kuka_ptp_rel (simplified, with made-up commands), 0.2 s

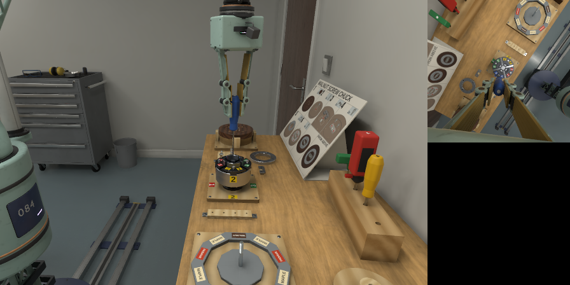R joints -9 28 102 0 50 75, 755 110 235, 0 0 -100, -91 -41 0, 25. Torso joints 153. Camera 730 -645 432, -4 93 -38, 100 5 0

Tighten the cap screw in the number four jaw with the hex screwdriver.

PTP_REL {A1 0.00, A2 0.00, A3 0.01, A4 0.01, A5 -0.02, A6 17.68}
GRIP(0.0)
